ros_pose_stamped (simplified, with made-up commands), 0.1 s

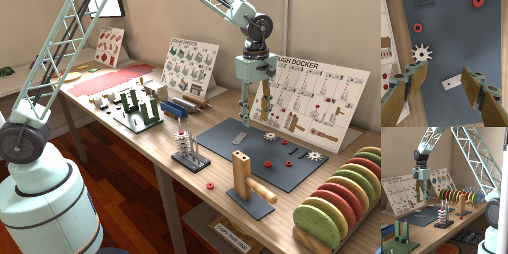R 745 -373 115, -2 1 -100, -96 27 2, 70. Camera -23 -1017 672, 50 71 -50, 76 -63 -13
pose: {position: {x: 0.7450, y: -0.3732, z: 0.1153}, orientation: {x: 0.603, y: -0.797, z: -0.010, w: 0.007}}
gripper: {position: 0.0698}

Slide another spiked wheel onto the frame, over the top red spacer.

pose: {position: {x: 0.7791, y: -0.3911, z: 0.0824}, orientation: {x: 0.621, y: -0.784, z: 0.003, w: 0.000}}
